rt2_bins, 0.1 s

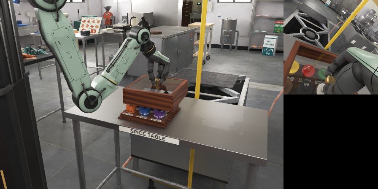R 486 250 188, 0 0 -100, 80 59 0, 18, tips 19 36 148, 31 72 150, 8 74 149, -13 52 68. Base. Camera 331 -898 558, 7 93 -36, 100 -7 0

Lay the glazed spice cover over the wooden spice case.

0 123 132 126 128 128 128 249 128 128 128 128 128 128 128 128 128 128 128 128 128 128 128
